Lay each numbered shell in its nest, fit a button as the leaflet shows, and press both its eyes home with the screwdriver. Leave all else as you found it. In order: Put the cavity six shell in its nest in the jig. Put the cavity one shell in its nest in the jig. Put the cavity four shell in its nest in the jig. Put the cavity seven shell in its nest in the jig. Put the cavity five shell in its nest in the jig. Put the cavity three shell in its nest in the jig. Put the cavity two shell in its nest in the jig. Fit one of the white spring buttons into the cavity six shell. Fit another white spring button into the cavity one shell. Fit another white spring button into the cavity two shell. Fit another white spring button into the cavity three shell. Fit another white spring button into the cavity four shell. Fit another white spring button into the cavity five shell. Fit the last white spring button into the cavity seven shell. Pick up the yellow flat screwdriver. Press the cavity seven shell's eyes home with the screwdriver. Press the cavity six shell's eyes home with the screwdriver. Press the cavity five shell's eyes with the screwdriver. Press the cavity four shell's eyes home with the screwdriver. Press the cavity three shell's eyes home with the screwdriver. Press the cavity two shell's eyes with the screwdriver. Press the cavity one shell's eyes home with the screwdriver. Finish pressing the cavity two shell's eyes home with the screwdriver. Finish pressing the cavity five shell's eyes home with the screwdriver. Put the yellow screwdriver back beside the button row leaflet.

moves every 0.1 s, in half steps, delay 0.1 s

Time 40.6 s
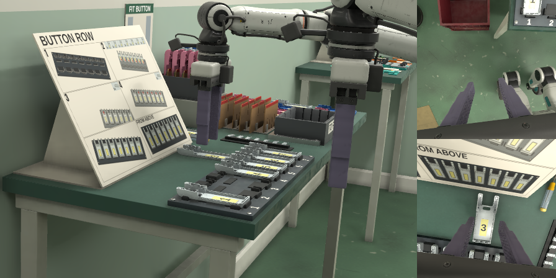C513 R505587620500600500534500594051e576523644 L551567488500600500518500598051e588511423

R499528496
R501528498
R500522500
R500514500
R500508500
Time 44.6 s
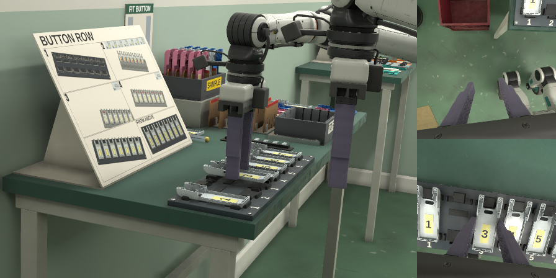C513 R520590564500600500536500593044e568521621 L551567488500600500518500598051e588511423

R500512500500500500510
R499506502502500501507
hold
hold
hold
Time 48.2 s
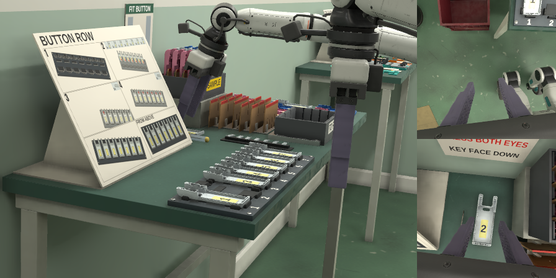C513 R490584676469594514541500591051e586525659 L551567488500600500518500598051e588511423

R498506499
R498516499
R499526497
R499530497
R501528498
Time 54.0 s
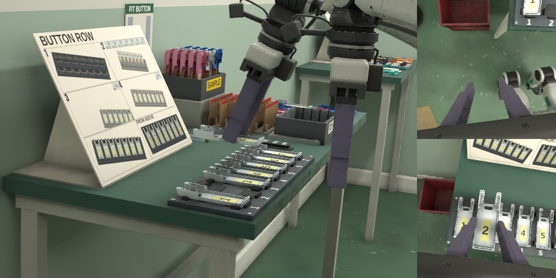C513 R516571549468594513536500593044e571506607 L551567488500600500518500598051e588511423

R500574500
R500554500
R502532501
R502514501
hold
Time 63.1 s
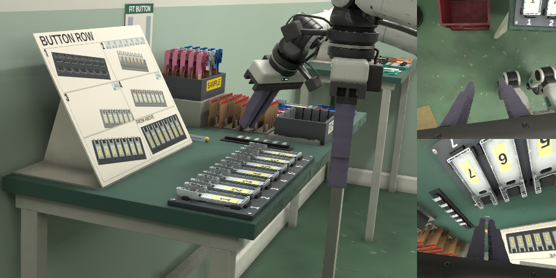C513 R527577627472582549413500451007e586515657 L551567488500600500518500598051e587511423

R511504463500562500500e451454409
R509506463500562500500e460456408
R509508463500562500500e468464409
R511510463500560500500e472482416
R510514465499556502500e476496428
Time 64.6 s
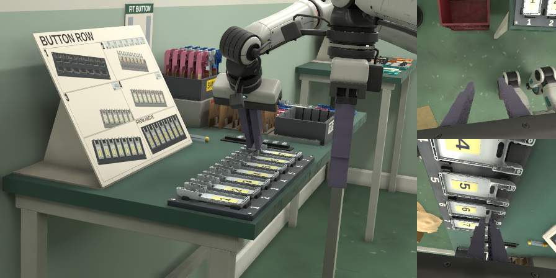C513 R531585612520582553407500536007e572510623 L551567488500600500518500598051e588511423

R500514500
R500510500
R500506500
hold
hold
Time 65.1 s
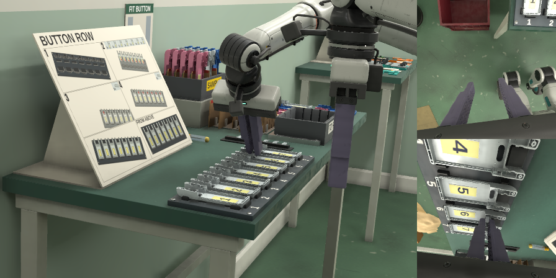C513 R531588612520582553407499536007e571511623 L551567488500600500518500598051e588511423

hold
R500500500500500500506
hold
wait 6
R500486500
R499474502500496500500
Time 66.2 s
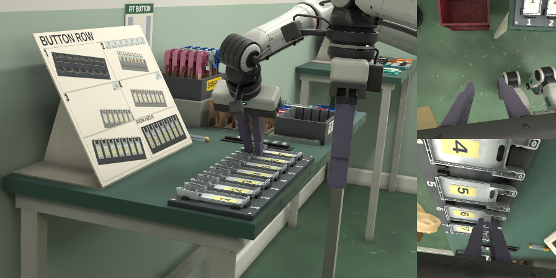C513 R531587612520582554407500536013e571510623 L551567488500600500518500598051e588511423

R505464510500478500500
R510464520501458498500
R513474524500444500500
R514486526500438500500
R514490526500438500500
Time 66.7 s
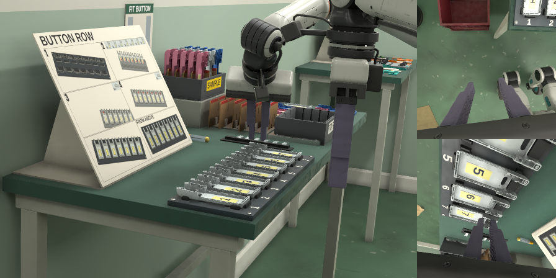C513 R533579616501582557400499502013e579500634 L551567488500600500518500598051e588511423

R513492524501438498500
R513494524501438498500
R515496524501438498500
R515498524500436500500e568494579
R514500526500436500500e577502582
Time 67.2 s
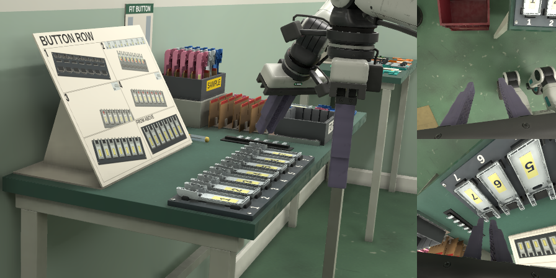C513 R537578623468582548417500445013e594496654 L551567488500600500518500598051e588511423

R514500526501438498500
R515502524501438498500
R513500524498438499500
R513500524498438499500e612574579
R515500524500436500500
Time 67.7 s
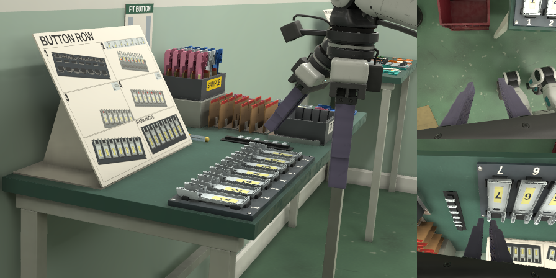C513 R540577629446582521463499407013e621508678 L551567488500600500518500598051e588511423

R514502526502436501500
R514500526502436501500
R514500526501436498500
R514500526500436500500
R515502524502436501500
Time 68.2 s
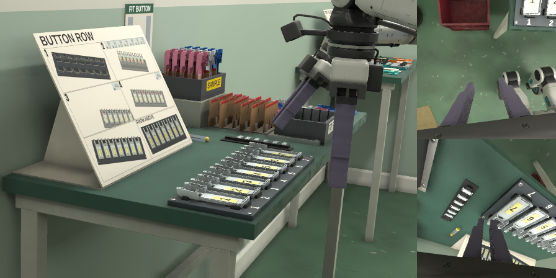C513 R544578636444582487523499403013e647527685 L551567488500600500518500598051e588511423

R515506524502436501500
R513508524502436501500
R513510524500434500500
R515512524500434500500
R516520522502440501500
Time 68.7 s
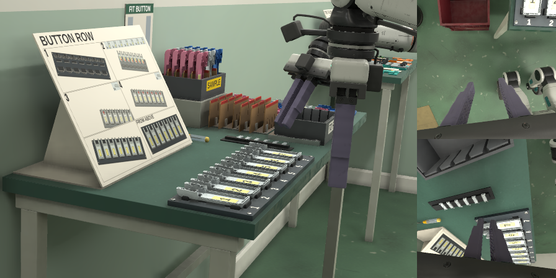C513 R548579643462582457574499433013e647529685 L551567488500600500518500598051e588511423

R514528520502448501500
R508530513502466501500
R504526508502484501500
R503516503
hold
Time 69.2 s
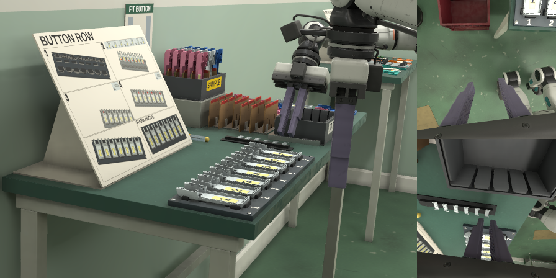C513 R551586647477582447592500461013e641527685 L551567488500600500518500598051e588511423

R500500500501500498500
hold
R498500499500500500500
R500502500
R498506499
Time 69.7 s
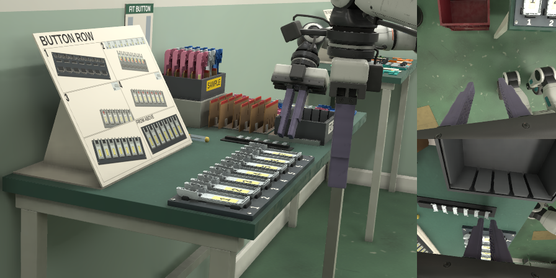C513 R551586647478582447592500461013e641527685 L551567488500600500518500598051e588511423

R498510499
R498512499
R498512499
R498508499
R500504500
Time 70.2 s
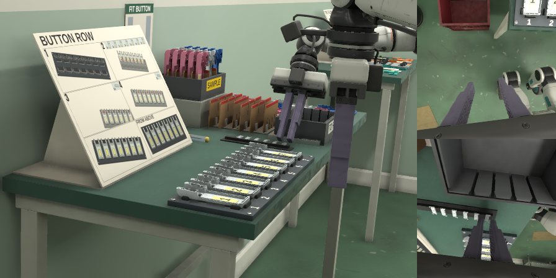C513 R550589647478582447592500461013e640527685 L551567488500600500518500598051e588511423

R500502500
hold
hold
R500500500500500500497
R500500500500500500496
hold
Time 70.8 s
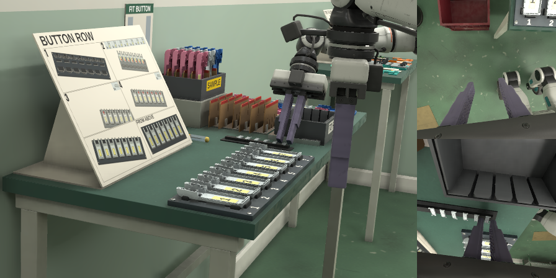C513 R550590647478582447592500461009e640527685 L551567488500600500518500598051e588511423

R500500500500500500497
hold
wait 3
R500488500
R499472496
R492452480
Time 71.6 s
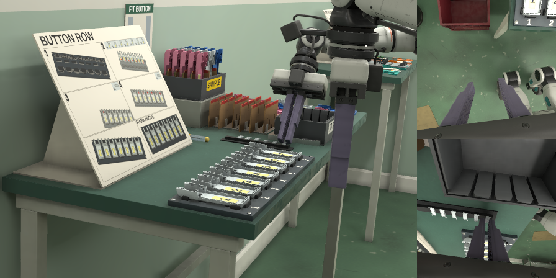C513 R550588647478582447592500461007e640527685 L551567488500600500518500598051e588511423

R483442462
R472456435e462470493
R462480413500498500500e449462489
R458496403
R456500402
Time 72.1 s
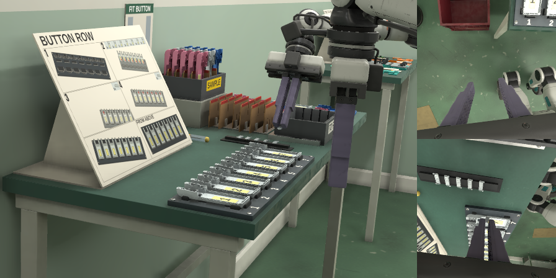C513 R543578630478582447592500462007e629519683 L551567488500600500518500598051e588511423

R456500400
R456500400
R456500400e426472464
R456500402497498501500e424472457
R456500402
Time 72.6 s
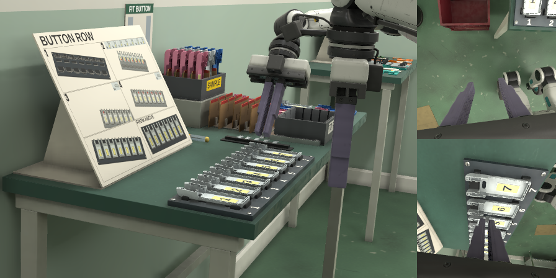C513 R531578603479582447593500462007e609511673 L551567488500600500518500598051e588511423

R456500402
R456500400
R454498400499500502500
R454500401e433488426
R454500401e438490421
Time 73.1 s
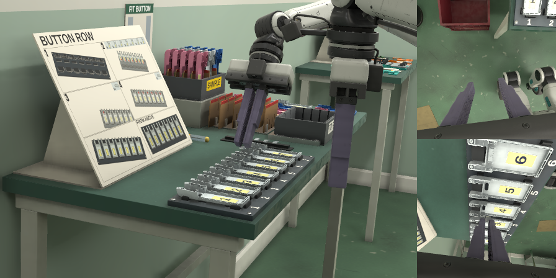C513 R519578576479582447593500464007e589507656 L551567488500600500518500598051e588511423

R456500402499500502500e442498418
R456500402499498502500e445506415
R454500401e450508411
R456500402
R460512414
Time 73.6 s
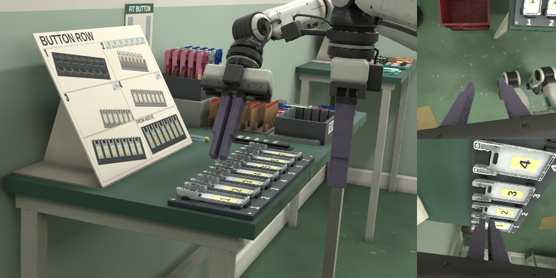C513 R507578548480582447594500465007e574509632 L551567488500600500518500598051e587511423

R467524429
R478528459
R490524486499500502500
R496514499
hold
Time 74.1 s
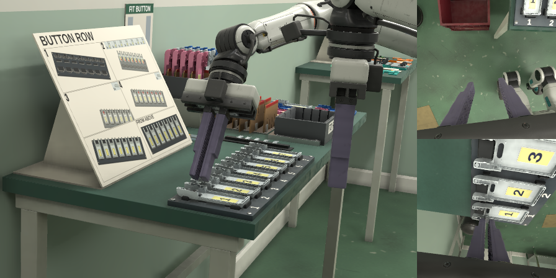C513 R502584536480582447594500465007e570514621 L551567488500600500518500598051e588511423

hold
hold
hold
hold
R500506500
R500512500
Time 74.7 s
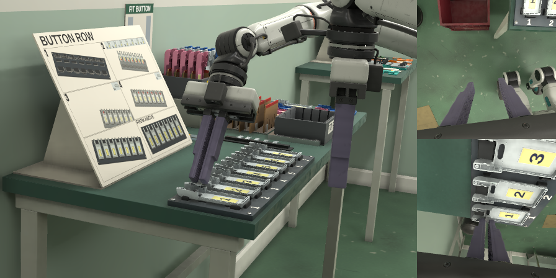C513 R502584536479582446594500465007e570514621 L551567488500600500518500598051e588511423

R500516500
R500514500
R500510500
R500508500
hold
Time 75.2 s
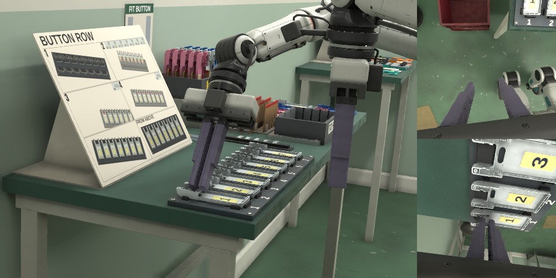C513 R502587536480582446594500465007e569516621 L551567488500600500518500598051e588511423

hold
hold
R500500500500500500506
hold
hold
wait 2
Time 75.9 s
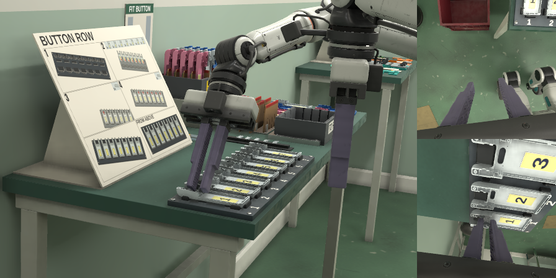C513 R502588536480582446594500465013e569516621 L551567488500600500518500598051e588511423

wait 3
R500486500
R501472503
R509456522
R518450546
R528464573
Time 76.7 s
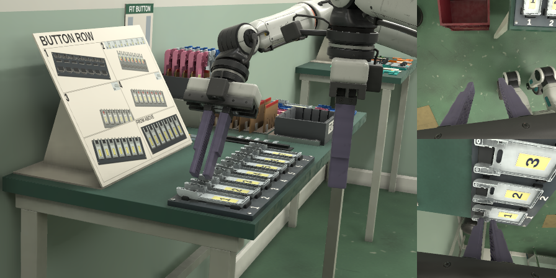C513 R503579541479582447593501464013e572511627 L551567488500600500518500598051e588511423

R536488593501502498500
R539500602e545484590
R540502603e550490587
R540502603e553498584
R540502603e560504582
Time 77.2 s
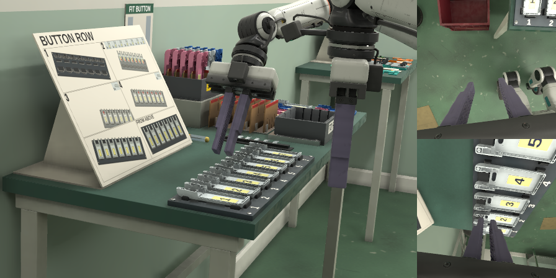C513 R514577568479582447593500463013e585507651 L551567488500600500518500598051e588511423

R540502603501500498500e564508577
R540502603e565512569
R539500602501500498500e567514563
R539500602e569516558
R540502603501500498500e570522554
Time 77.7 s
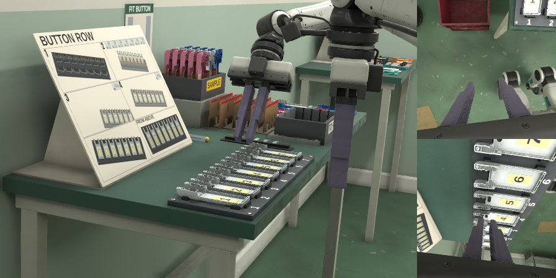C513 R525577596478582447593500463013e603511670 L551567488500600500518500598051e588511423

R540502603e572522548
R539502602500502500500e571520539
R539502602
R540502603
R539500602
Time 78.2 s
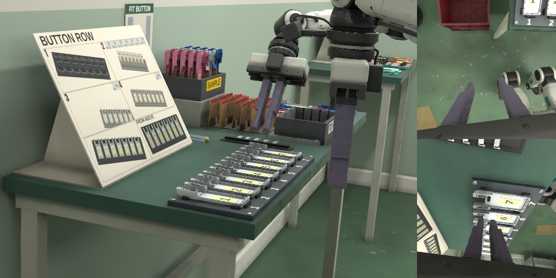C513 R536578624477581446592500462013e623518681 L551567488500600500518500598051e588511423

R539500602
R537506600503502499500
R531524583
R523542561501500498500e520514505
R512542534e510504501
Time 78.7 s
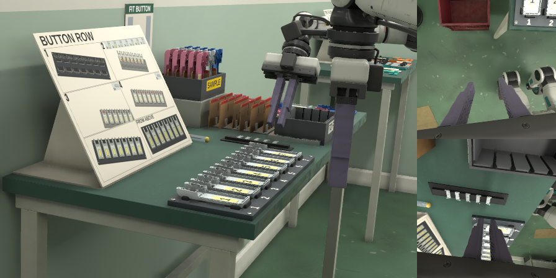C513 R545582648478582447592500461013e635524685 L551567488500600500518500598051e588511423

R502528511
R499514502
hold
hold
hold
R498504499
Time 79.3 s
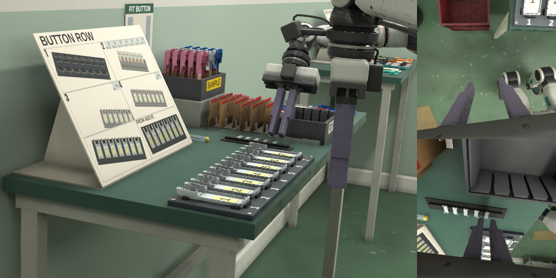C513 R546586649478582447592500461013e635525685 L551567488500600500518500598051e588511423

R498510499
R498514499
R500512500
R500508500
R500506500
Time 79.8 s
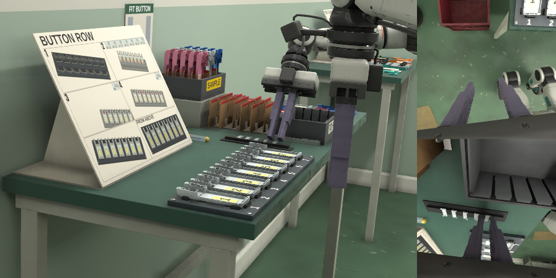C513 R545589649478582447592500461013e635525685 L551567488500600500518500598051e588511423

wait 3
R500500500500500500497
R500500500500500500496
hold
hold
R500500500500500500497
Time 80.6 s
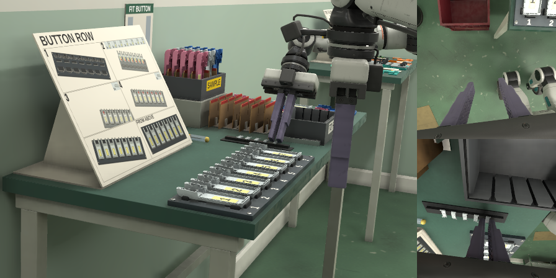C513 R545590649478582447592500461008e635525685 L551567488500600500518500598051e588511423

hold
hold
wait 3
R500488500
R499472497
R493452483
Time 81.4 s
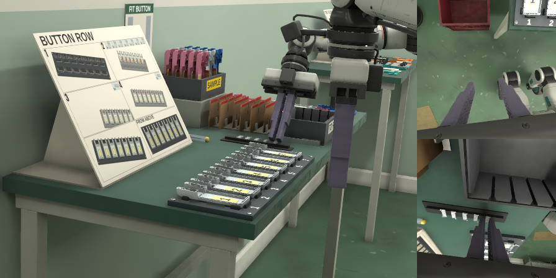C513 R545588649478582447592500461007e635525685 L551567488500600500518500598051e588511423

R485442463
R475458436
R467480412
R464494403e448470484
R462498402500498500500
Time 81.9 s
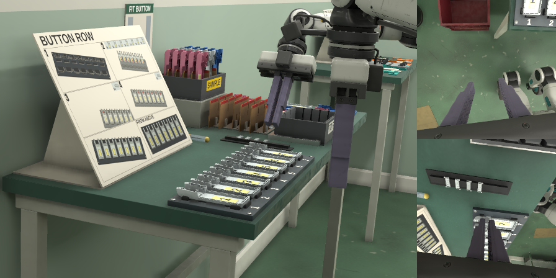C513 R539578633478582447592500461007e626519682 L551567488500600500518500598051e588511423

R462498402
R462500402
R462500402
R462500402e435474461
R462500402
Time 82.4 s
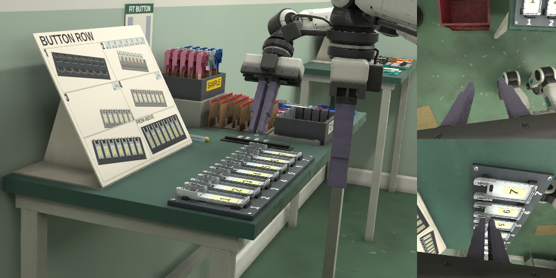C513 R529578606479582447593499462007e608512673 L551567488500600500518500598051e588511423

R461498404499498502500
R461500404
R461500404
R462500402e440486435
R462500402e442488429
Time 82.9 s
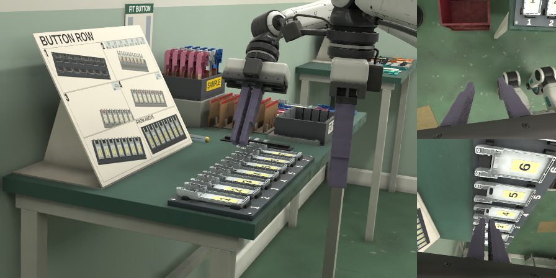C513 R518578579480582447593500463007e589508657 L551567488500600500518500598051e587511423

R462500402e445494426
R463502405499498502500e450502425
R468512417e457510430
R473524431e465516441
R482528460e478516465
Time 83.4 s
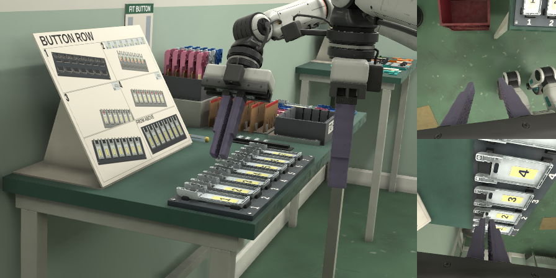C513 R509580554480582447593500464007e576510637 L551567488500600500518500598051e588511423

R493524485
hold
R502504501
hold
hold
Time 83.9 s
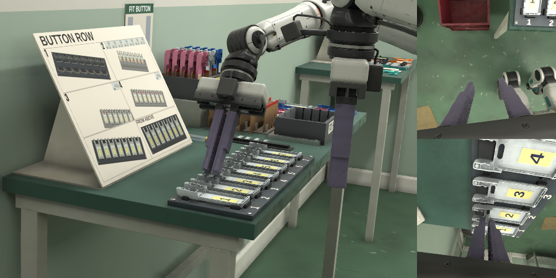C513 R507584550479582447593500464007e575511636 L551567488500600500518500598051e588511423

R500506500
R500512500
R500516500
R500514500
R500510500
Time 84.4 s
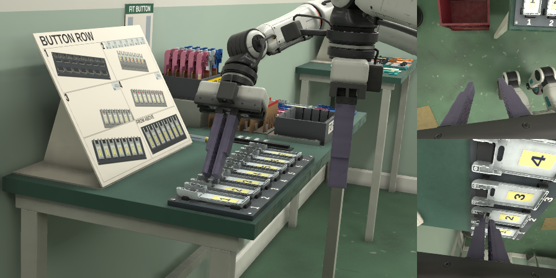C513 R507586550479582447593500464007e575513636 L551567488500600500518500598051e588511423

R500506500
R500504500
hold
hold
hold
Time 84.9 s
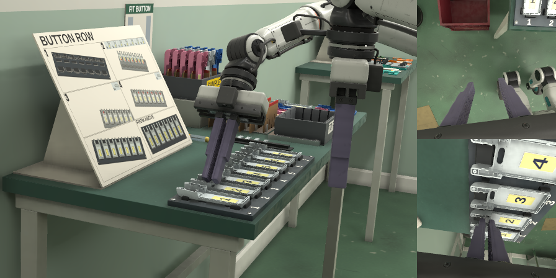C513 R507588550479582447593500464007e574513635 L551567488500600500518500598051e588511423

R500500500498500499506
hold
R500500500500500500500
hold
hold
hold
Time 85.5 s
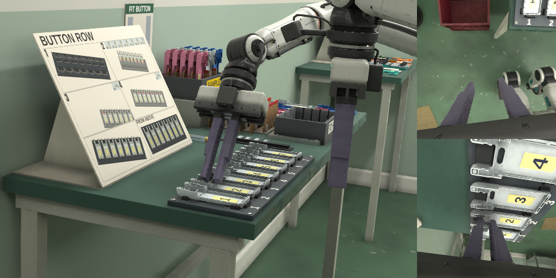C513 R507588550479582446593500464013e574513636 L551567488500600500518500598051e588511423

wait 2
R500486500
R501472504
R507456522
R515450543
R524466572
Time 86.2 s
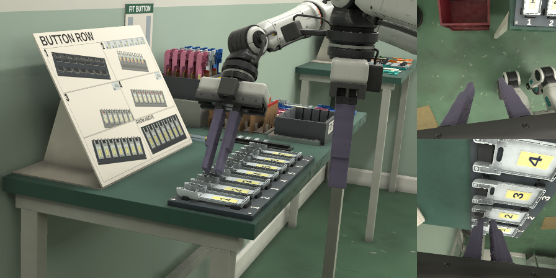C513 R508580553479582446593500464013e578509640 L551567488500600500518500598051e588511423

R529488593
R532500602501502498500e552496575
R534502603e556500570
R533500600e560508570
R533500600e561512563
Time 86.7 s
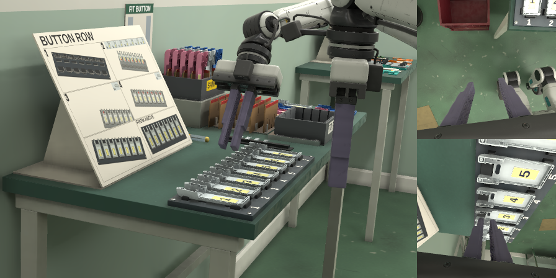C513 R517578579478582447593500463013e592509661 L551567488500600500518500598051e588511423

R533500600500500500500e561512557
R535502601
R535500601
R532500602501500498500
R530500602
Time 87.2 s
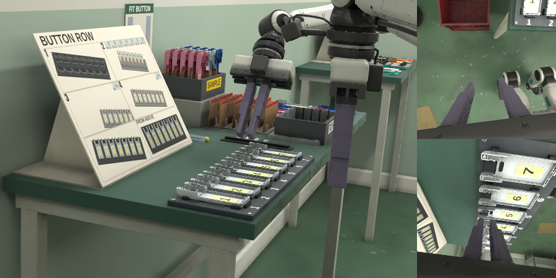C513 R526577607478581446593500463013e610514675 L551567488500600500518500598051e588511423

R533502600501502498500
R533502600e555514523
R532500602
R533500600
R532506598
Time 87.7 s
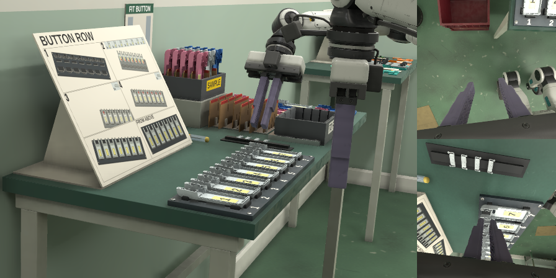C513 R535577635478581446592500461013e626520682 L551567488500600500518500598051e588511423

R525526581
R518542557
R510540531503502499500
R504528512
R500516500
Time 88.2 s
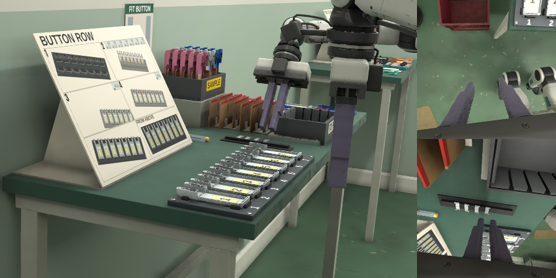C513 R540585651478582447592500461013e630524684 L551567488500600500518500598051e588511423

R498506499500500500500
hold
hold
R498504499
R498510499
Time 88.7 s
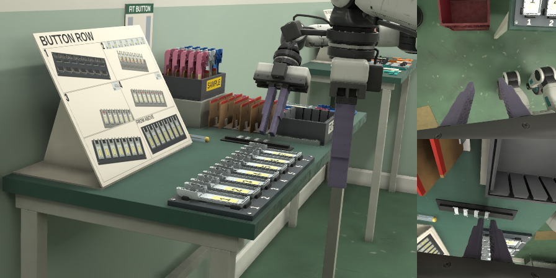C513 R540586651478582447592500461013e630525684 L551567488500600500518500598051e588511423

R498512499
R498512499
R500510500e498494499
hold
R500500500
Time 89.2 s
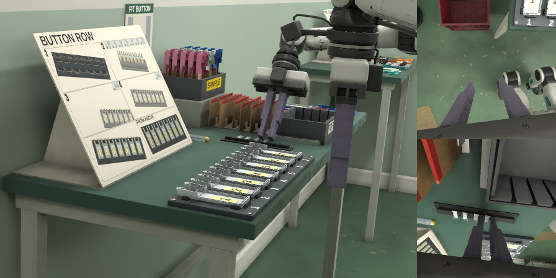C513 R540589651478582447592500461013e629524684 L551567488500600500518500598051e588511423

hold
hold
R500500500500500500497
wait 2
R500500500500500500497
hold
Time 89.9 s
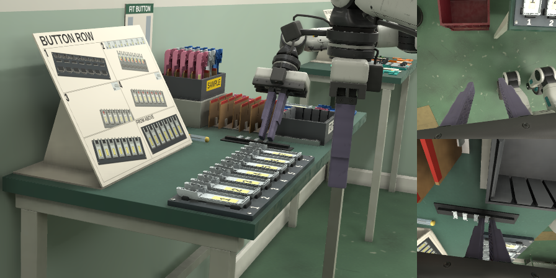C513 R540589651478582447592500461007e629524684 L551567488500600500518500598051e588511423

hold
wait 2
R500488500
R499474497
R495456483
R490446463
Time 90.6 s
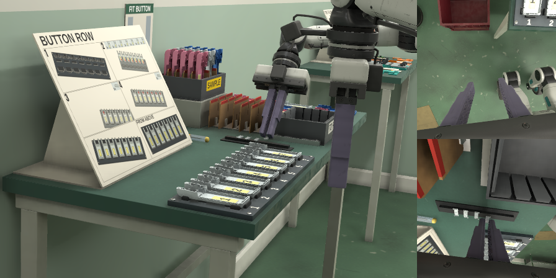C513 R540586651478582447592500461007e629523683 L551567488500600500518500598051e588511423

R480458436
R472480416500498500500
R471494407e457478485
R470498405500498500500e452478481
R470500403e450480479
